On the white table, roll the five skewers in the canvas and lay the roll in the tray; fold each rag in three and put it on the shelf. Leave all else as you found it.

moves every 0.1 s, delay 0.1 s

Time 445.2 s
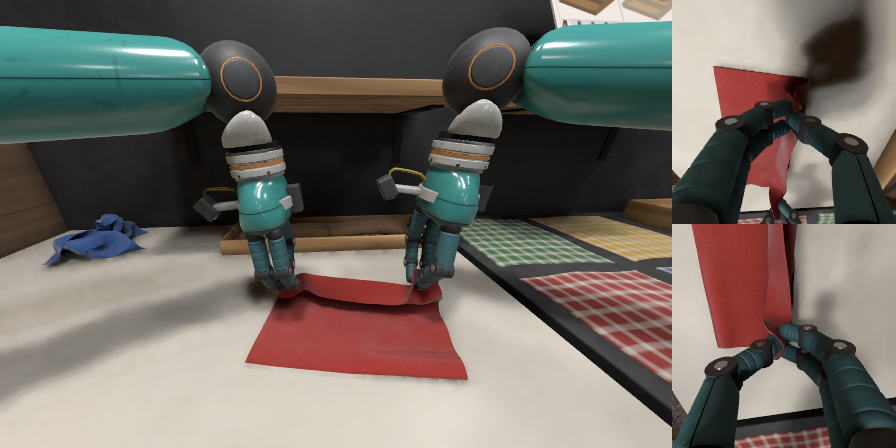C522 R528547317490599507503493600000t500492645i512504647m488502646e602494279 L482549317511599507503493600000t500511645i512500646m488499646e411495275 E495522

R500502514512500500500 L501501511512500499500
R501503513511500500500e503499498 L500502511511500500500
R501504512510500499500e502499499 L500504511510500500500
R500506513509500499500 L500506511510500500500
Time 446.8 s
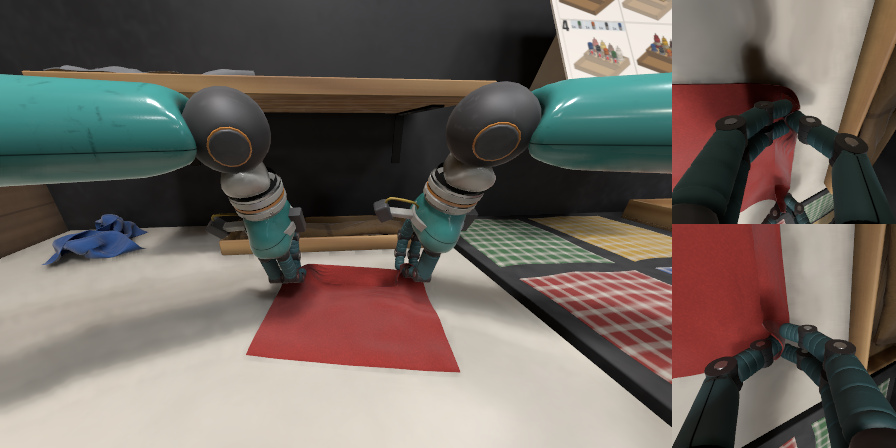C522 R529553330490591541503459591000t500492645i512504647m488502646e604498277 L482554328512591541503459591000t500511645i512500646m488499646e408499272 E495522

R500498490502500500500 L500498492502500500500
R500498489 L500498491
R500499489 L499499491
R500498489499500500500 L499499492499500500500
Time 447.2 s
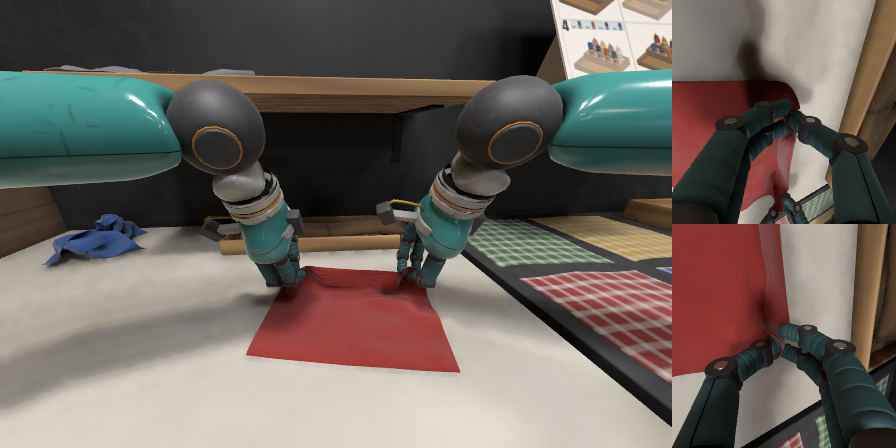C522 R529553326490590543503457590000t500492645i512504647m488502646e605498276 L482553325512590543503457590000t500511645i512500646m488499646e406500271 E495522

R499498489498500500500 L499498493498500500500
R499499489497500500500 L500498493497500500500
R500499489497500500500 L500498493497500500500
R500499489497500500500 L500498493497500500500
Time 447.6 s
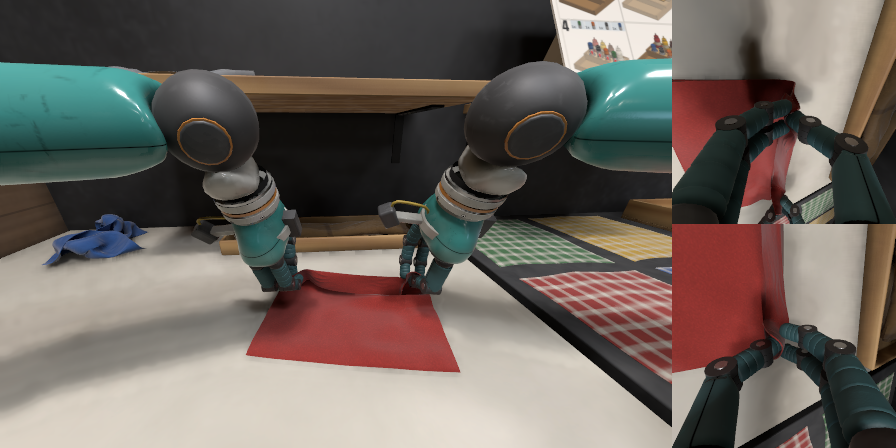C522 R528552321490591540503460592000t500492645i512504647m488502646e606498275 L482553322512591540503460592000t500511645i512500646m488499646e405499271 E495522

R500498489497500500500 L500498493497500500500
R500498489497500500500 L500499493497500500500
R500499490496500500500 L500499493496500501500
R499499490494500500500 L500499493494500501500
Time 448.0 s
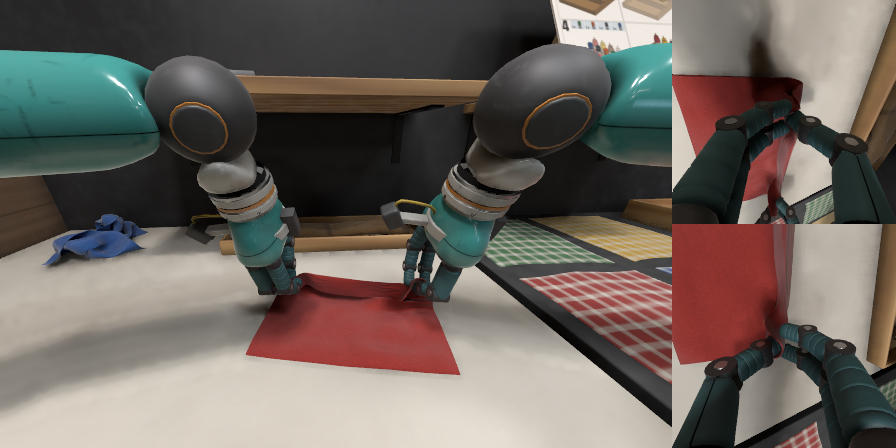C522 R528551316490593535503465594000t500492645i512504647m488502646e607498275 L482552318511593534503465594000t500511645i512500646m488499646e405498271 E495522

R499499490493500500500 L500499494493500501500
R499500490491500500500 L500499494491500500500
R499500490490501499500e497494504 L500499494490500501500
R499499490490501499500e496494505 L500500494490500501500
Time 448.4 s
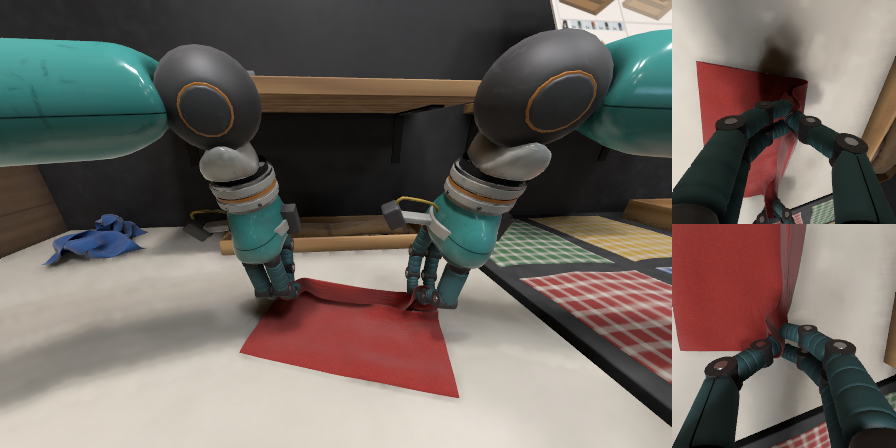C522 R528551311491597523503477597000t500492645i512504647m488502646e605496276 L482552315510597522503478597000t500511645i512500646m488499646e407497272 E495522

R500499491490500500500 L500500494490500501500
R500501493492500500500 L500501495492500501500
R500499496495500500500 L501499498495500500500
R500500497 L500500499
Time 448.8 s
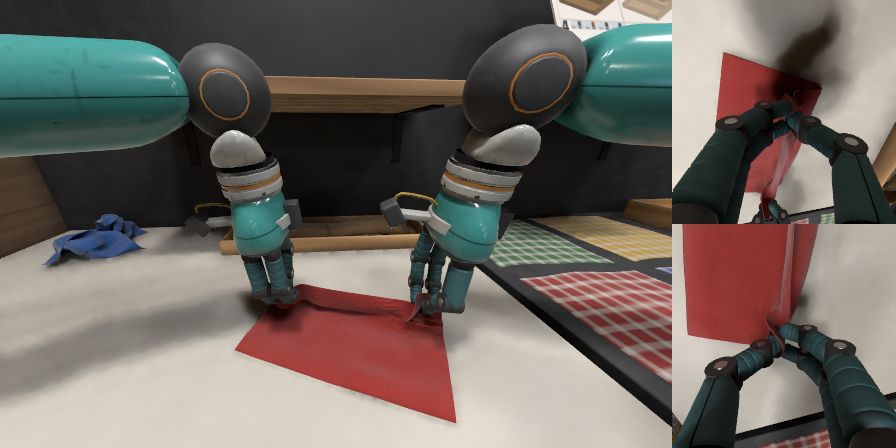C522 R528551308491599512503489599000t500492645i512504647m488502646e605495277 L482552313509599511503489599000t500511645i512500646m488499646e409496273 E495522

R500500499499500500500
hold
hold
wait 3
R499500499499501500500 L500500500499501501500
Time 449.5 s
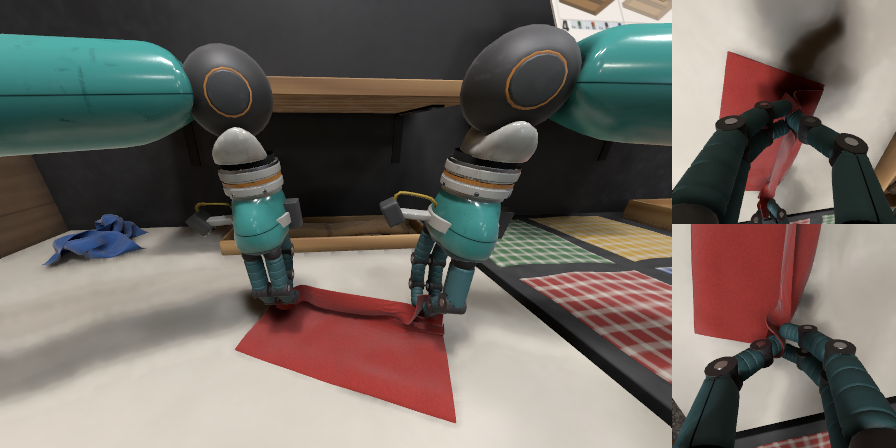C522 R528551307491599511503490599000t500492645i512504647m488502646e605496277 L482552312509599510503490599000t500511645i512500646m488499646e409496273 E495522

R499500498498503500500 L499500500498503501500
R499499496496507500500 L499499500496506501500
R498499494495509501500 L499499500495509501500
R497499494494509501500 L499499500494510501500
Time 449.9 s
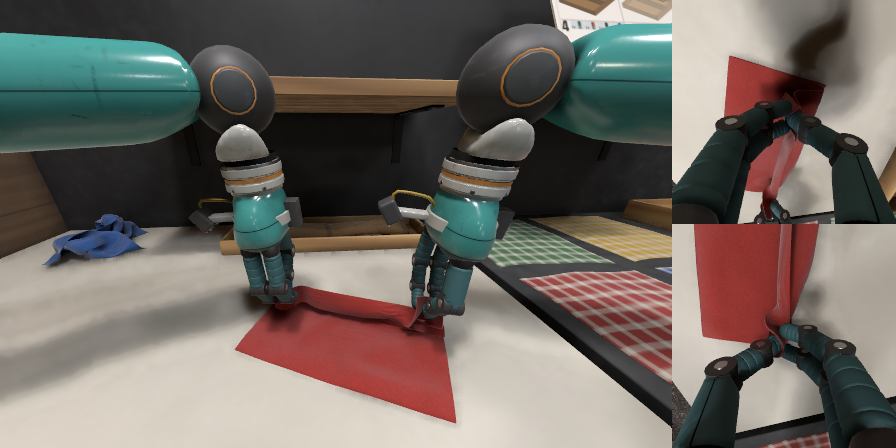C522 R527551306491599506512495599000t500492645i512504647m488502646e604496278 L482552312508600504512495599000t500511645i512500646m488499646e410495274 E495522

R498500494494509501500 L499500500494509501500
R498499494494510501500 L499500500494509501500
R498499493494509501500 L499500499494509501500
R498500493494507502500 L499500499494507501500
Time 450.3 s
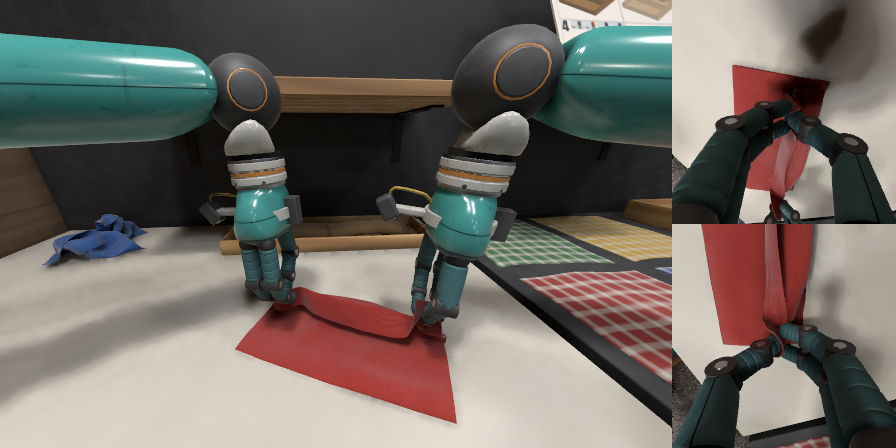C522 R526550302490599497527505596000t500492645i512504647m488502646e603497278 L481552312507600492527506596000t500511645i512500646m488499646e413494276 E495522

R497501492493505502500 L499500500494505501500
R497501492493503502500 L499500500493503502500
R497501492493500502500 L499501499493501503500
R497501492492500502500 L498501499493500503500
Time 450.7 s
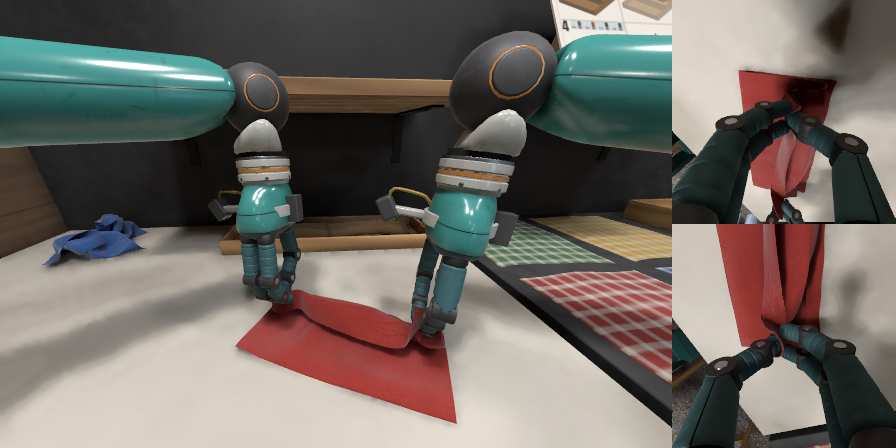C522 R525551299487598489530515594000t500492645i512504647m488502646e602499277 L480552311503599483530515594000t500511645i512500646m488499646e417493278 E495522

R496501492493500502500 L499501499493500502500
R497501494495500502500 L499501499494500501500
R499501496496500501500 L499500499496500501500
hold
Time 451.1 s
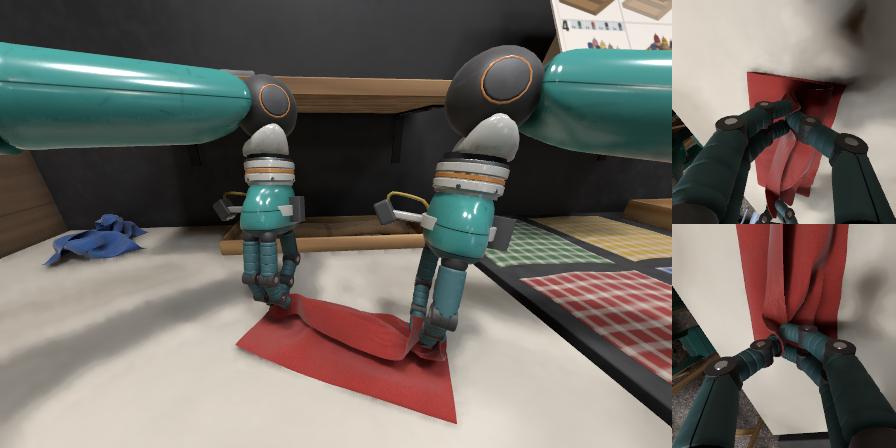C522 R524551296484597480530524592000t500492645i512504647m488502647e602500277 L480552311501597475530524592000t500511645i512500645m488499646e421493279 E495522

L500500500
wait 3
R499500498
R499500497 L499501499
R498501495 L499501497
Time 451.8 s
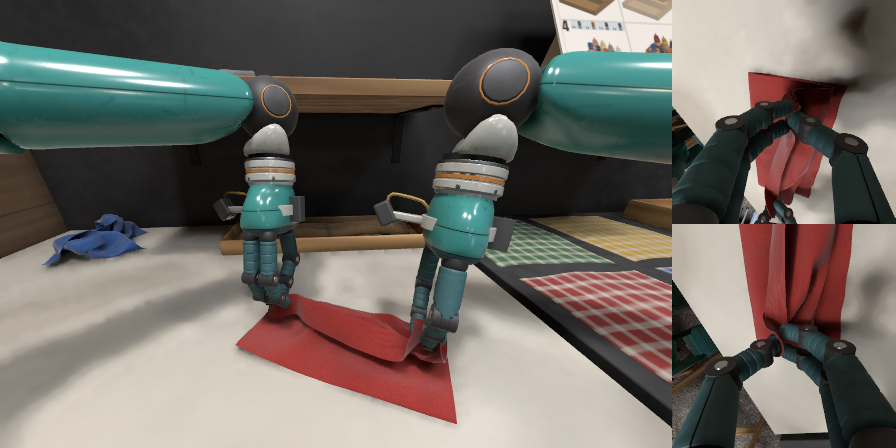C522 R524551295485597480530524592000t500492645i512504647m488502647e601500277 L480552311501597475530524592000t500511645i512500645m488499646e421493278 E495522

R498502494 L498502495
R497501493 L498502495
R497501493 L498502496
R498501493 L499502496
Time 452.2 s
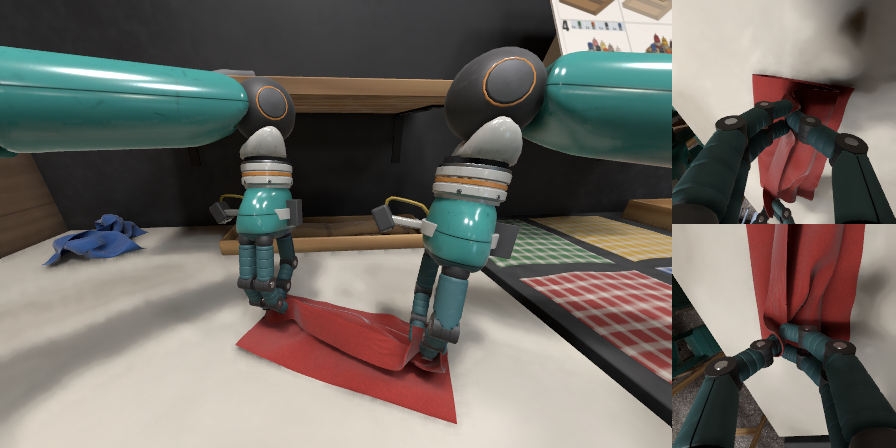C522 R523552293485597480530524592000t500492645i512504647m488502647e601501277 L479553309501597475530524592000t500511645i512500645m488499646e419494278 E495522

R498502493 L499503495
R498502495501500500500 L499503496501500500500
R498503496503500499500 L499503497503500500500
R499505498505500497500 L499504499505500499500
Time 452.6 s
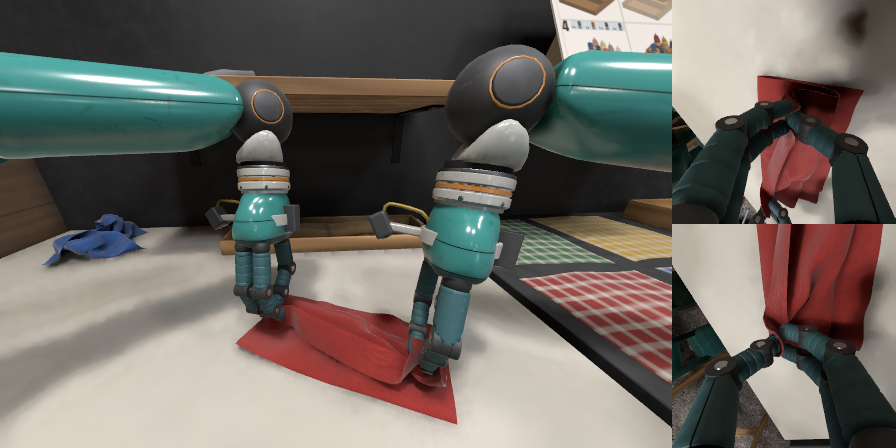C522 R522553290485597482530522593000t500492645i512504647m488502647e601502277 L479554307501597477530522593000t500511645i512500645m488499646e417495277 E495522

R500507499506500497500 L499504500507500499500
R500506501507500496500 L500504500508500499500
R501505501508500496500 L500504500508500498500
R500505501508499496500 L500504500509501498500
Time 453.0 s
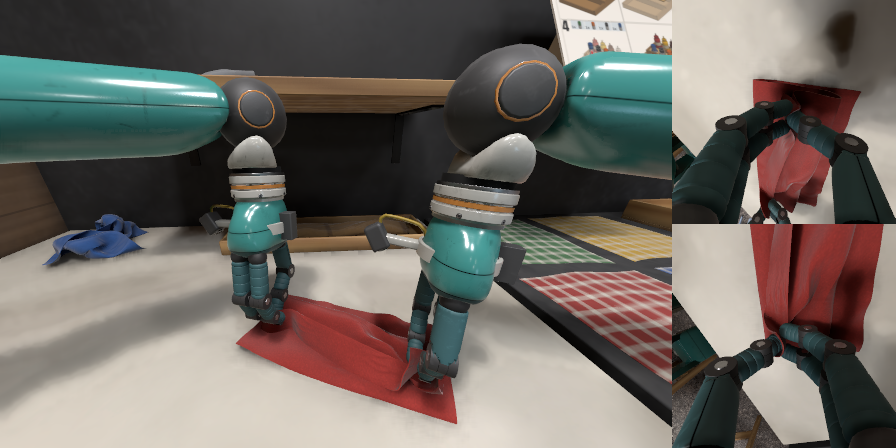C522 R522555290490599491531512594000t500492645i512504647m488502646e600502277 L479556307503599486530512595000t500511645i512500646m488499646e413496275 E495522

R500505501507500497500 L500504500508500499500
R500504501506500498500 L500503500506500499500
R500502501504500498500 L501502501504500499500
R500501501 L500502501
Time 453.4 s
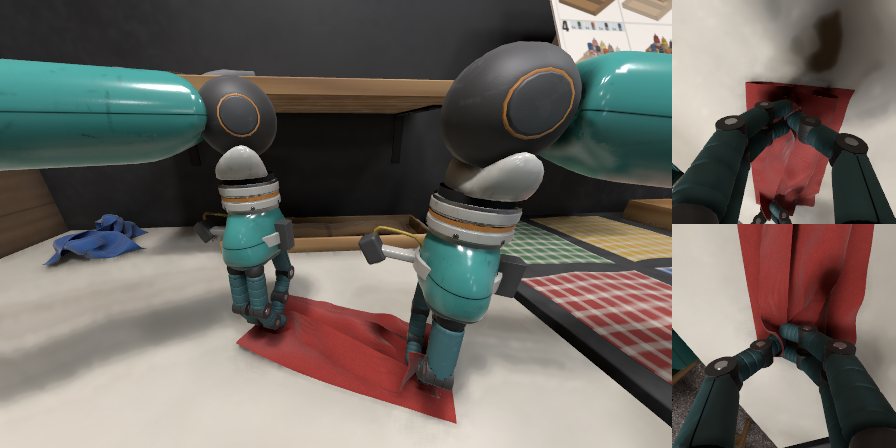C522 R522557291494600501531501595000t500492645i512504647m488502646e599503278 L479557307505600497530501595000t500511645i512500646m488499646e410497273 E495522

hold
R501501500
hold
hold
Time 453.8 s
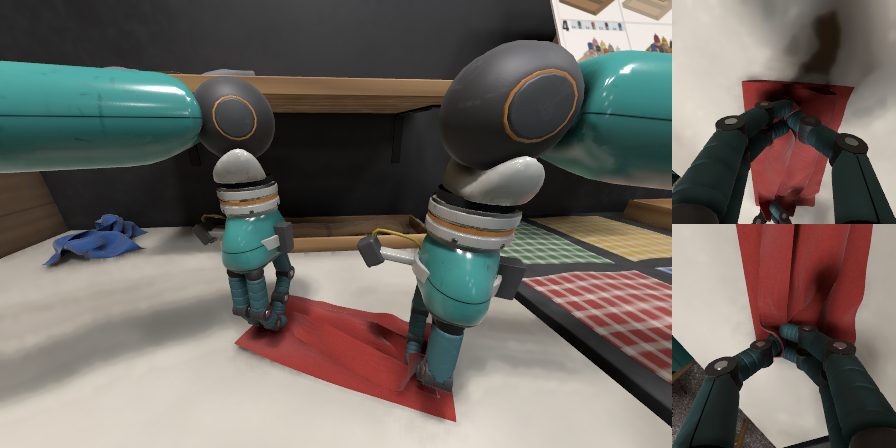C522 R522557291495600501531500595000t500492645i512504647m488502646e599503278 L479557308505600498530500595000t500511645i512500646m488499646e410497273 E495522

R500501500500500499500 L500501500
R500502500 L500502500501500501500
R500504500499500498500 L500504500501500503500
R500505500499500497500 L500504500501500504500
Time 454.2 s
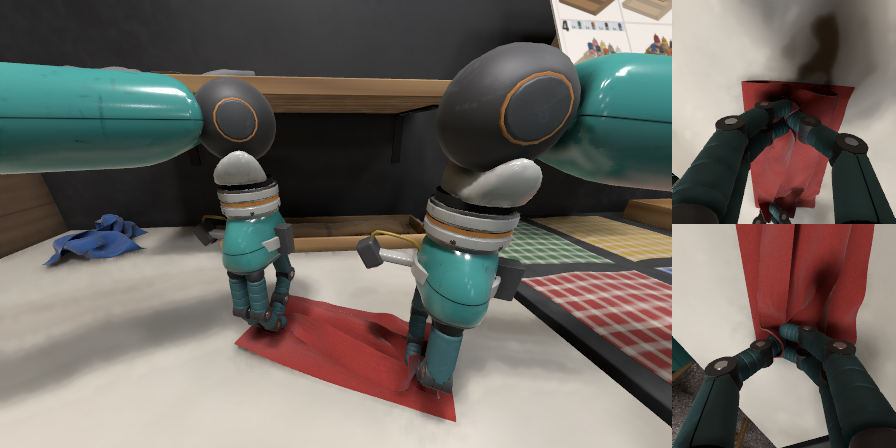C522 R522558291496600501531500595000t500492645i512504647m488502646e598503278 L479558307503600499530500595000t500511645i512500646m488499646e410497274 E495522

R500504501499500497500 L500503501
R500503501500500498500 L500503500501500502500
R499503500500500499500
hold
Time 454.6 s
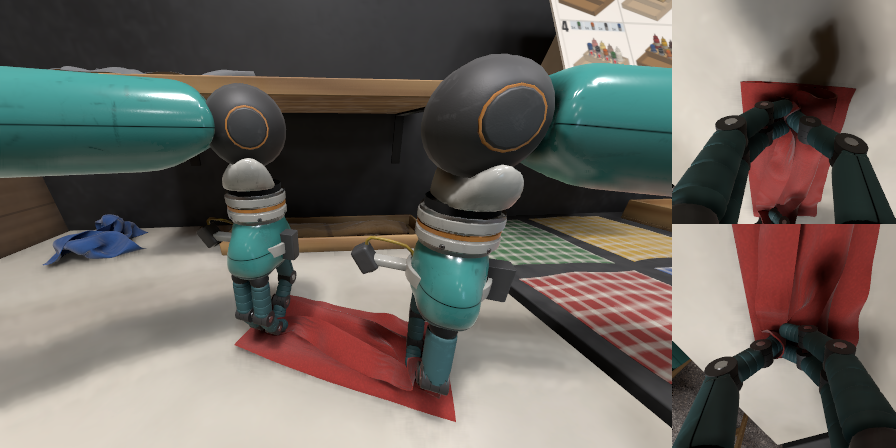C522 R522558291500600500531500595000t500492645i512504647m488502646e596503279 L479559308500600500530500595000t500511645i512500645m488499646e412497274 E495522

hold
R500502501t500525485i500480489 L499501501t500476487
R501502502t500514491i500491494m500492494 L499501502t500484492i500508495m500509494
R501502503t500492499i500512500m500514500 L500501502t500500498i500491500m500492499
R501502503t500477500i500525500m500529500 L500501502t500511500i500479501m500480500
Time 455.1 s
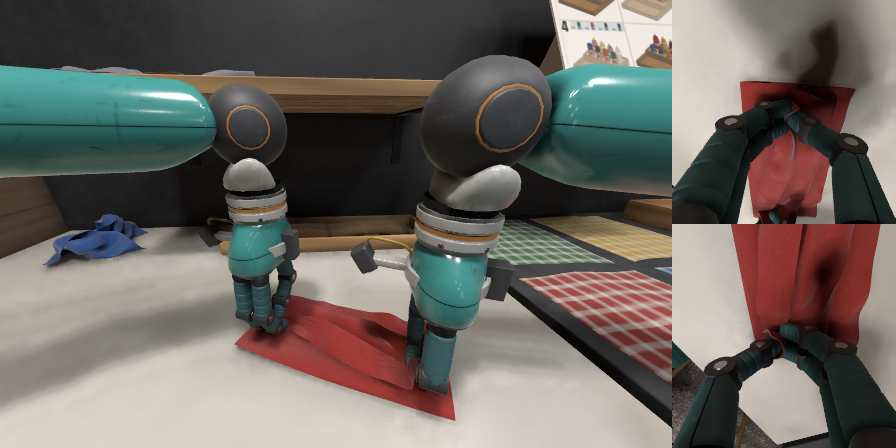C522 R522559292499600500531500595000t500492644i512505646m488504646e596503279 L479559308500600500530500595000t500511644i512498645m488497646e412497274 E495522

R501501503t500473501i500525501m500528501 L500501502t500514501i500478501m500479500
R501500503t500479501i500521500m500521500 L500500502t500513502i500479501m500479501
Rt500489500i500511500m500514500 L501500501t500506501i500484501m500484501
R500500502t500497500m500509500 L501500502i500488500m500493500
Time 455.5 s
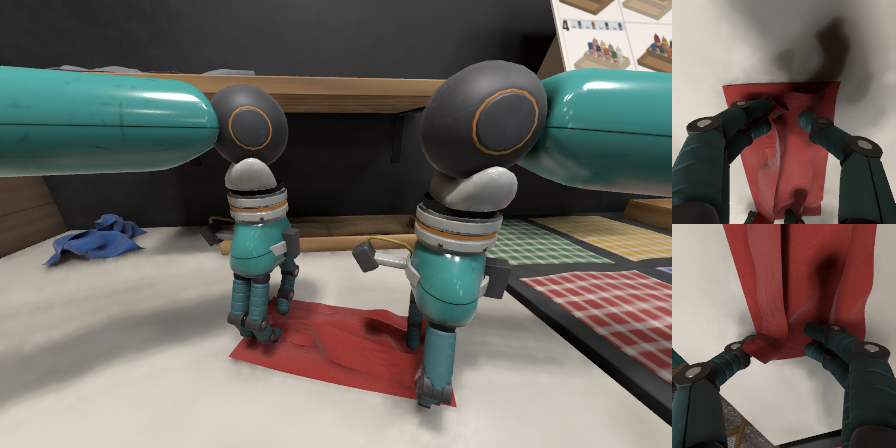C522 R522559292500600500531500595049t500466645i512531646m488532646e597503279 L479559309500600500530500595032t500524645i512476646m488475646e412497274 E495522

R500500503m500507500 Lm500499500
R501500503i500499500m500502500 L500501502t500496499i500501500m500503500
R501500502t500504500i500496500m500495500 Lt500489497i500511499m500509499
R501500502t500509499i500492499m500490499 Lt500482493i500518496m500514496
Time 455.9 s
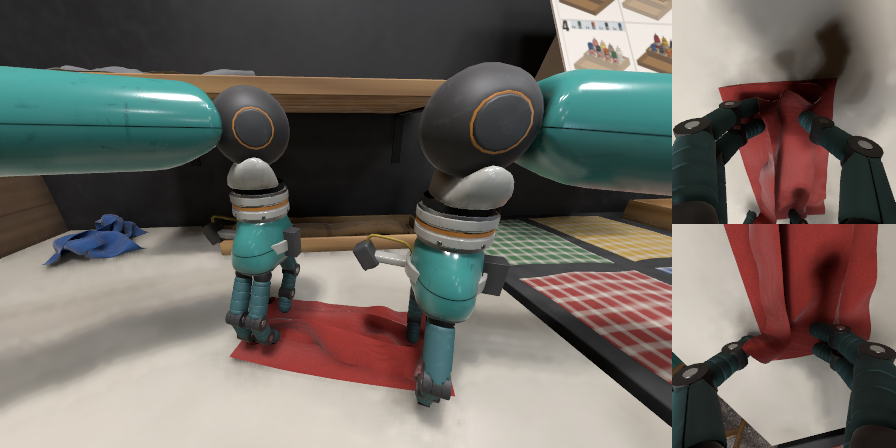C522 R523559294500600500530500595051t500466645i512532647m488536646e597503279 L479559309500600500530500595029t500520645i512473646m488475646e413497275 E495522

R500500503t500513497i500490498m500487498 Lt500482492i500518495m500516495
R500500503t500509498m500491499 L501500500t500510503i500498502m500497502
R500500502t500505500i500495500 L501500500
R501500502t500500501m500498501 Lt500518506i500490504
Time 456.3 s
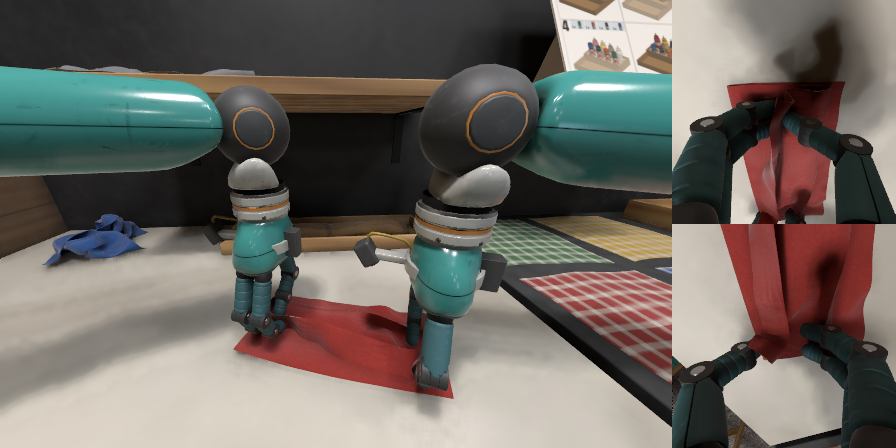C522 R523559295500600500531500595029t500477643i512522645m488524645e597503279 L479559309500600500530500595020t500518644i512481645m488481646e413497275 E495522

R501500502i500499501 Lt500507502m500496501
R501500502t500499501
Rt500499501 Li500497501
hold
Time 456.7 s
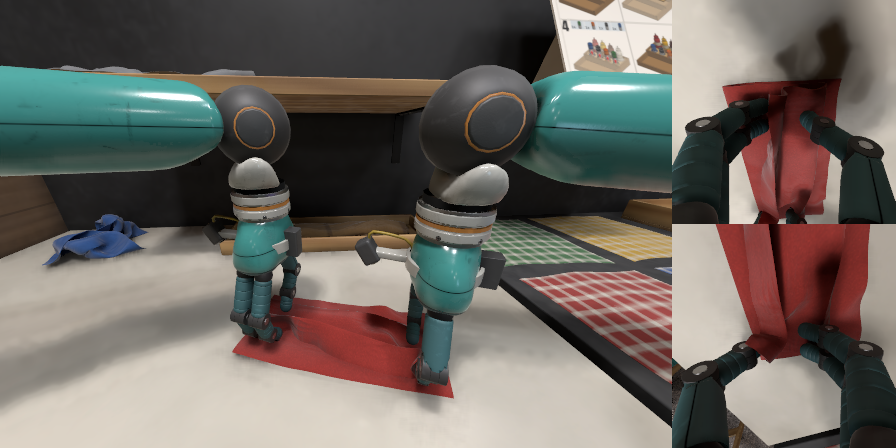C522 R523559295500600500531500595031t500475645i512522646m488523646e597502279 L479559310500600500530500595030t500524646i512478647m488477647e413497275 E495522

Li500497501
Li500497501
Rt500499500
Li500496501
Ri500501501
R500499500m500501501 L500499500
R500496500 L500496500
R500492500 L500493500
R500490500 L500490500i500500499
R500489500t500492501i500509500m500507500 L500489500i500502500
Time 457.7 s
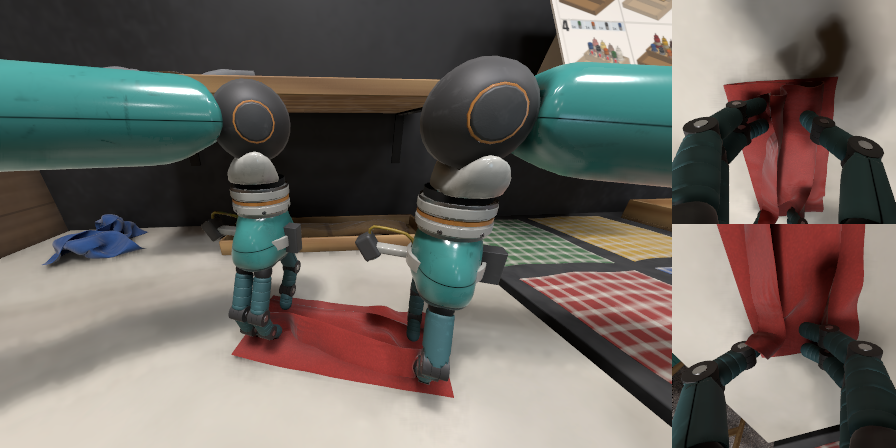C522 R523556295499600500531500595032t500475645i512523647m488524647e597501280 L479557309500600500530500595032t500524646i512475647m488477647e413496275 E495522

R499489501t500491501i500510500m500508500 L500489500
R497490502 L502489500i500502500
R496490502t500497500 L503490500
R496490502 L503490500
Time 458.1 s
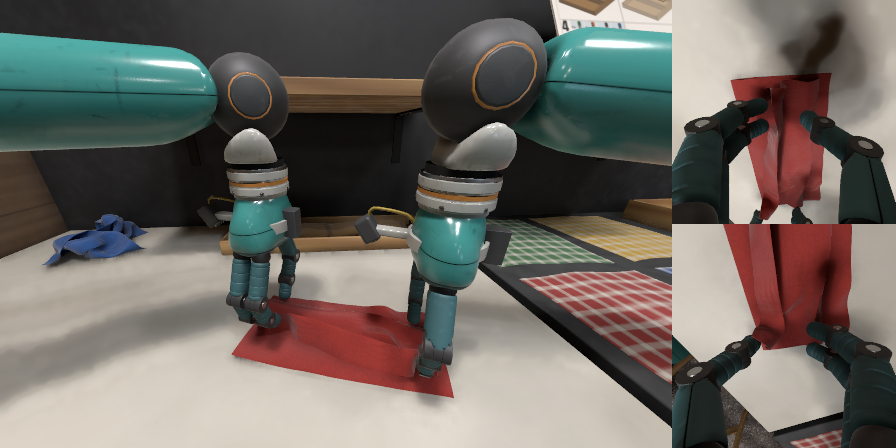C522 R522551296500600500531500595048t500466646i512532647m488532647e596499281 L480551309500600500530500595031t500524646i512477647m488477647e413494276 E495522

R496490503 L503490499
R496493503 L503492499
R497496501 L502496500
R499498500
